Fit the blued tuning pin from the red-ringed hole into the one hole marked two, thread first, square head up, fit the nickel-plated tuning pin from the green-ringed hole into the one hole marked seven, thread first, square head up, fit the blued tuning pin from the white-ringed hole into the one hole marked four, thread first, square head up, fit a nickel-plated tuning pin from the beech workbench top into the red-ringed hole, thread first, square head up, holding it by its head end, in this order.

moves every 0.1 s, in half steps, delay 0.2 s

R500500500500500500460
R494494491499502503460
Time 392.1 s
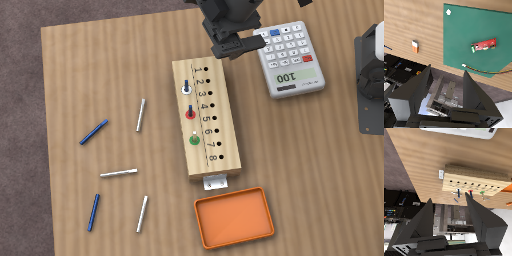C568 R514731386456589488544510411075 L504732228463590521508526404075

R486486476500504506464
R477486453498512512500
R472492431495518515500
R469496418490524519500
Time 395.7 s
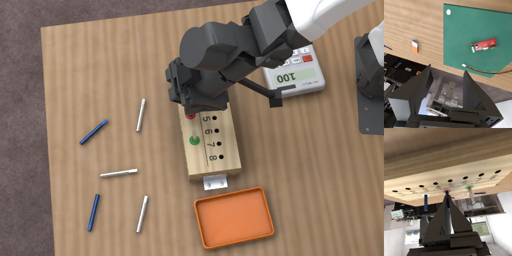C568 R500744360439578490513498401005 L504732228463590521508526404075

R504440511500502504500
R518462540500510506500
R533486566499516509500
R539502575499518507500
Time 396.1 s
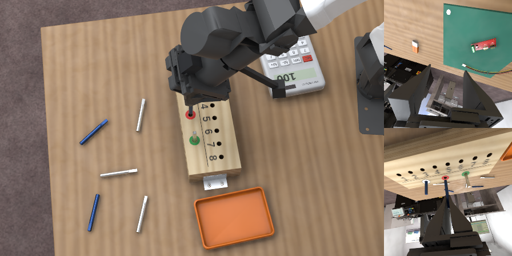C568 R500735361438578491511498401005 L504732228463590521508526404075

R538508562499514507500
R525510542500508504500
R518512527500504500500
R507518517499502496500
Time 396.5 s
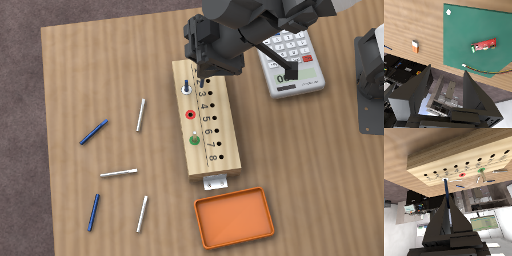C568 R506735374434575498500497400005 L504732228463590521508526404075

R504520509500500496500
R503518503500498496500
hold
hold
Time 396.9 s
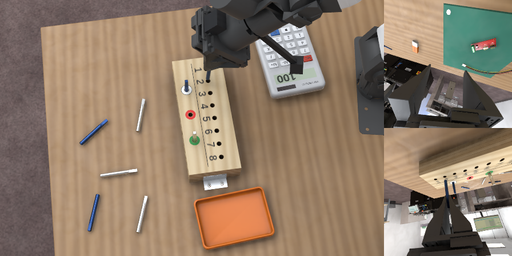C568 R508737376435576499499498400005 L504732228463590521508526404075

hold
R498508501499500498500
hold
R497510499
R497510499499500498500
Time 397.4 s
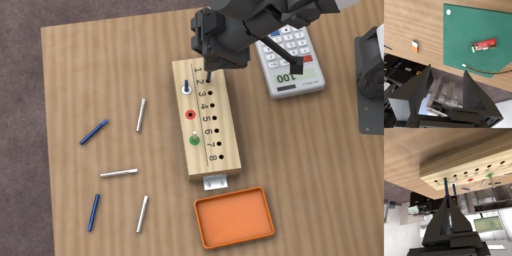C568 R508738376436577499499498400005 L504732228463590521508526404075

R498514501500500496500
R500518500500500494500
R508524499499500492500
R517528500499500487500
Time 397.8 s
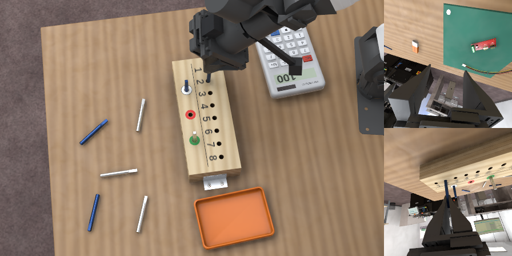C568 R507739376437578499499498400005 L504732228463590521508526404075

R517524500
hold
hold
R517528500501500491500
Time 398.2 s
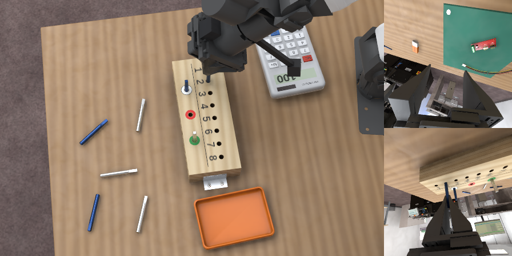C568 R507741376438579499499498400005 L504732228463590521508526404075

R515538500501498491500
R519546499503498490500
R523548499502498488500
R527546502501498487500
R527544502
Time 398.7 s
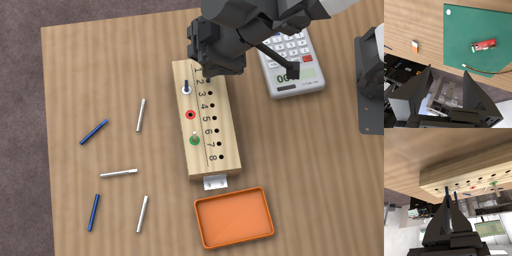C568 R507745376439579499499498400005 L504732228463590521508526404075

R519528499501498491500
R513518499500500496500
R511518500
hold
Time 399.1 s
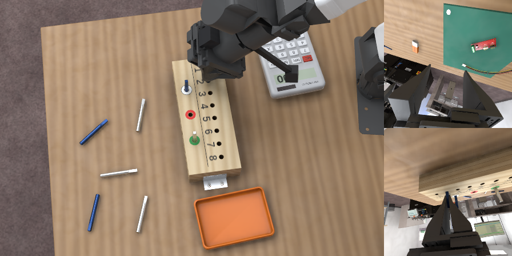C568 R507746376438579499500498400005 L504732228463590521508526404075

hold
R507514501500500496523
R504506500501500497500
R500482500500500500500
R494456500501500502500
R490428487500498504500
R485414469499494507500
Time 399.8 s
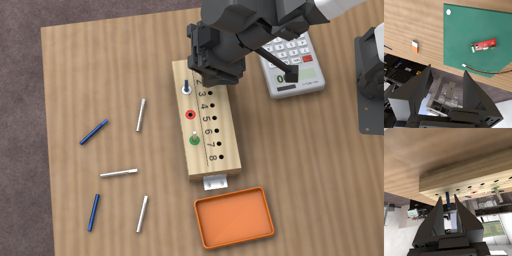C568 R508746376440580499500498400028 L504732228463590521508526404075

R476434430499486507500
R469468396500478504500
R470494383501474502500
R474506392500476500500
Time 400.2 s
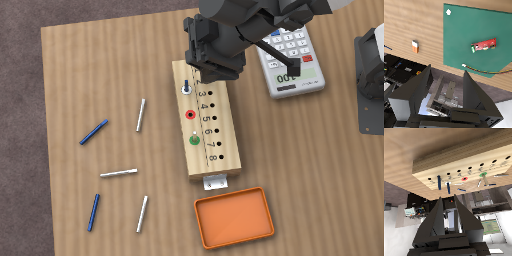C568 R505734368437578494506498400028 L504732228463590521508526404075

R482524417500482500500
R488542444502490499500
R493552471502496499500
R498558490
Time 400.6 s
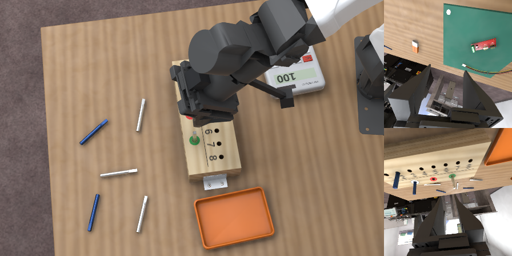C568 R502737350440579485521498402028 L504732228463590521508526404075

R504554499501500497500
R504544500
R503530501
hold
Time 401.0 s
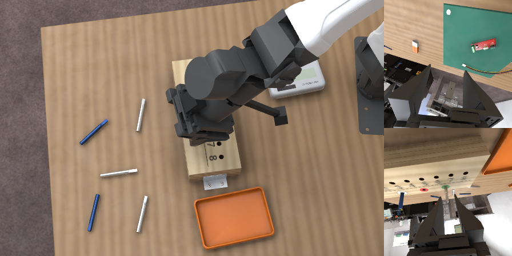C568 R501745347440578485523498403028 L504732228463590521508526404075

hold
hold
R503510501500500500472
hold
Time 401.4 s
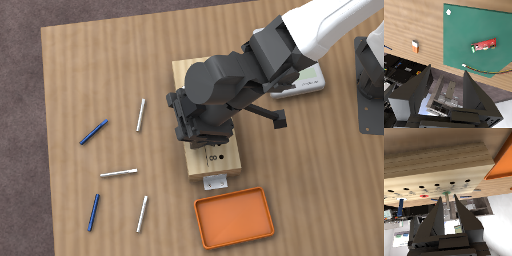C568 R501747347440578485523498403028 L504732228463590521508526404075

R504508499501500497500
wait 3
R500488500498500501500
R497468499499500503500
R499454496
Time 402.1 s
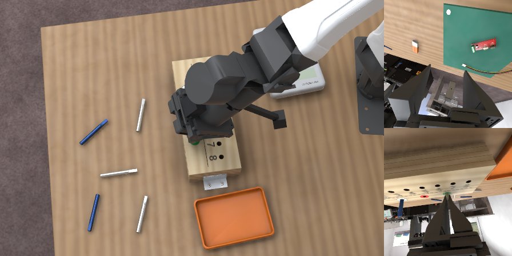C568 R501747348440578485522498402006 L504732228463590521508526404075

R497446499
R499444498
R502444495
R521458494498498505500
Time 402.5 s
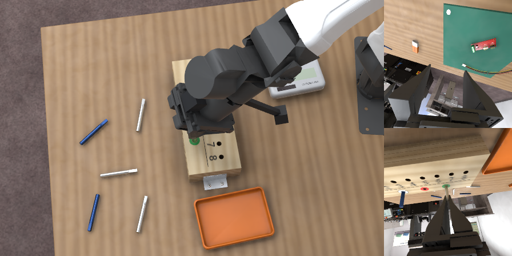C568 R501740347440578485522498403006 L504732228463590521508526404075

R542476492497496508500
R551488492496494510500
R547500494497494508500
R533510495
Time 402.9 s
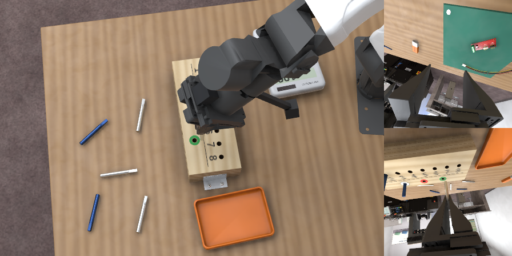C568 R507735346437576481526497403006 L504732228463590521508526404075

R520516496500498500500
R510518498501500497500
R501518497503502497500
R499514496
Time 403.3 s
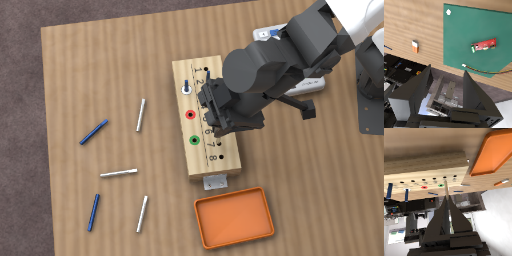C568 R511738346438576480528497404006 L504732228463590521508526404075

hold
hold
R499508498
R500510500501500497500
R500514500502500495500
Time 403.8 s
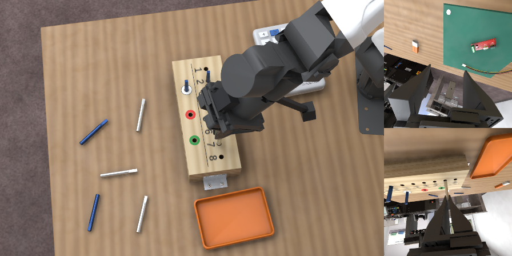C568 R511739346438576481527498404006 L504732228463590521508526404075

R503516501502500495500
R510518503503500492500
R515522505504500490500
R516522507
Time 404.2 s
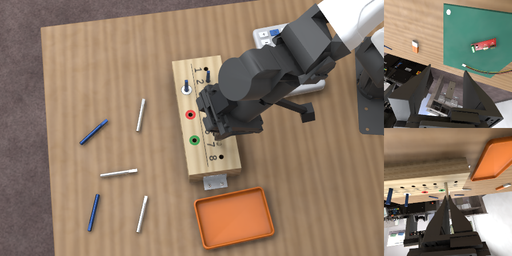C568 R511741346440578482527499404006 L504732228463590521508526404075

hold
hold
R512526508503502492500
R508536510503504492500
R513546510503504490500
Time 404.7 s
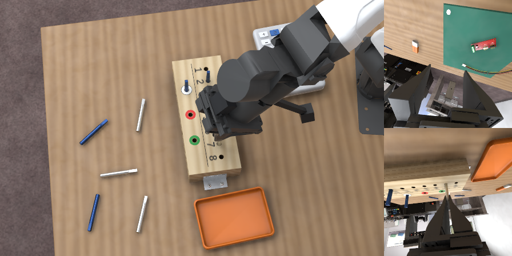C568 R511741346440578482527499404006 L504732228463590521508526404075

R515548511503504490500
R520548513504504490500
R522544513
R515528509503502492500
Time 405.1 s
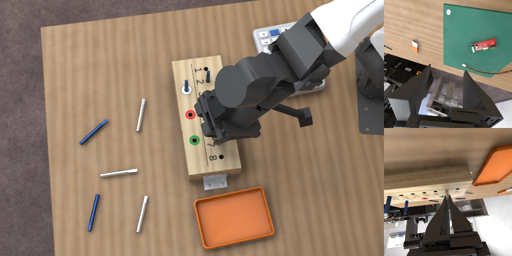C568 R511747346441579483526499403006 L504732228463590521508526404075

R507520506501502497500
R506520504
hold
hold
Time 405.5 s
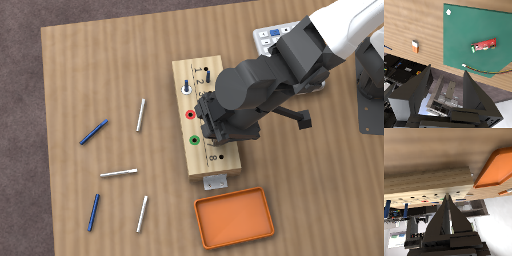C568 R511747346440578483526498403006 L504732228463590521508526404075

R503514503501502497523
R501506502
R497484503500502500500
R493456503499502503500
R488424507
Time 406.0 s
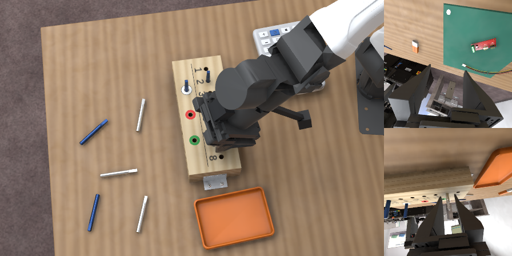C568 R511747346441579483526498403029 L504732228463590521508526404075

R478408520496504506500
R460426555498514505500
R443458590499522503500
R441482606500526500500
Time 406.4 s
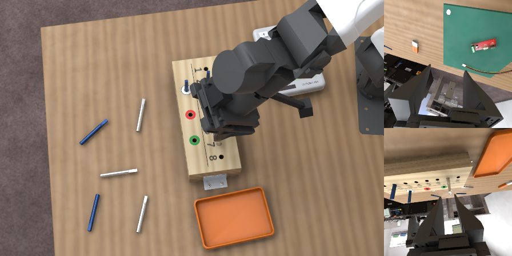C568 R508735350439578485522498403029 L504732228463590521508526404075

R447496599500524500500
R466520576500518496500
R479542554500514496500
R488554529
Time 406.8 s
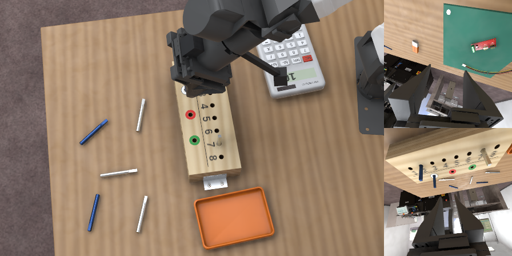C568 R499734368438578495506498400029 L504732228463590521508526404075

R496558512
R503556503
R505548502
R505532502
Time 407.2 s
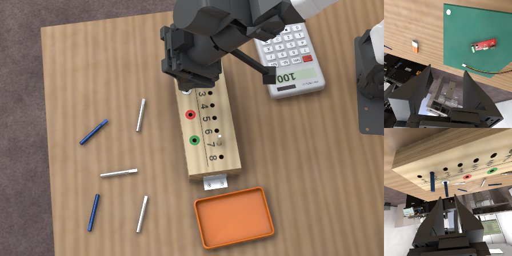C568 R497743372438578497502498400029 L504732228463590521508526404075

R504518500
hold
R503510501
R503510501499498498472
hold
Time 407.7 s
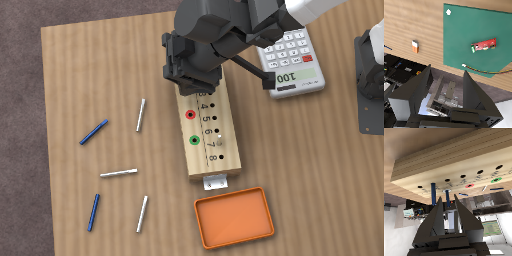C568 R497746372438578497502498400029 L504732228463590521508526404075

hold
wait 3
R498486501500500500500
R496462501499500503500
R494448502
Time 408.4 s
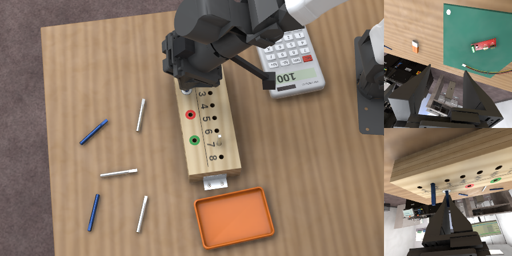C568 R497746372438578497502498400006 L504732228463590521508526404075

R494444500500498504500
R496442495
R500442489500496504500
R521458478499494507500
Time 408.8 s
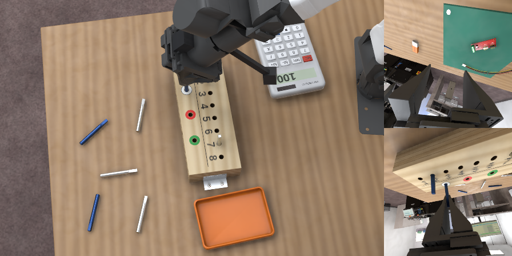C568 R497740372438579497503498400006 L504732228463590521508526404075

R544482465498492512500
R555496461498490512500
R551504466499492507500
R534508478500494504500
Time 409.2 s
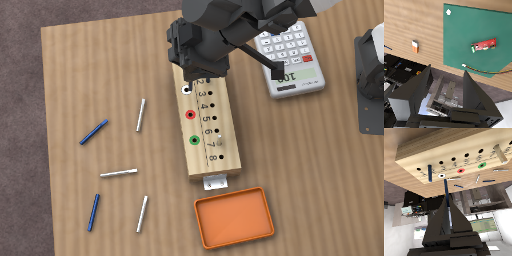C568 R502734367435576494507497400006 L504732228463590521508526404075

R523514487500498500500
R510518494501500497500
R503520497502500495500
R499516498
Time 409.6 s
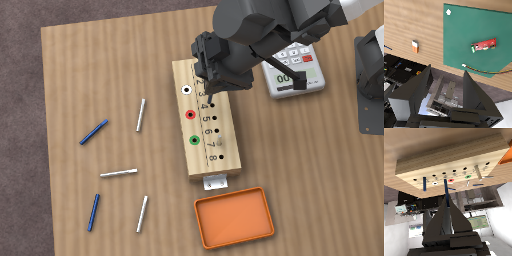C568 R508736364435575491511497401006 L504732228463590521508526404075

R499512498501502497500
hold
hold
R501504502
